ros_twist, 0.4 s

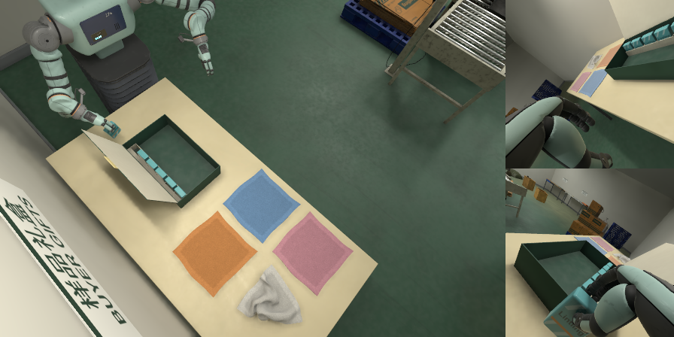R 450 -252 162, 8 27 -96, 95 27 15, 20, tips 13 23 104, 18 55 105, 3 55 105. L 496 243 202, 17 -4 -99, -95 25 -17, 43, tips 13 -11 104, 18 -67 105, 3 -67 105. Base. Camera 1297 -317 1257, -25 33 -91, 68 73 7

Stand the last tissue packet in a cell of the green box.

right_twist: {linear: {x: 0.098, y: 0.049, z: 0.052}, angular: {x: 0.09, y: -0.01, z: -0.53}}
right_gripper: {position: 0.005}
right_thumb: {thumb_x: 0.000, thumb_y: 0.000, thumb_z: 0.000}
right_index: {index_x: 0.000, index_y: 0.000, index_z: 0.000}
right_middle: {middle_x: 0.000, middle_y: 0.000, middle_z: 0.000}
left_twist: {linear: {x: 0.000, y: 0.000, z: 0.000}, angular: {x: 0.00, y: 0.00, z: 0.00}}
left_gripper: {position: 0.043}
left_thumb: {thumb_x: 0.000, thumb_y: 0.000, thumb_z: 0.000}
left_index: {index_x: 0.000, index_y: 0.000, index_z: 0.000}
left_middle: {middle_x: 0.000, middle_y: 0.000, middle_z: 0.000}
cmd_vel: {linear: {x: 0.000, y: 0.000}, angular: {z: 0.000}}
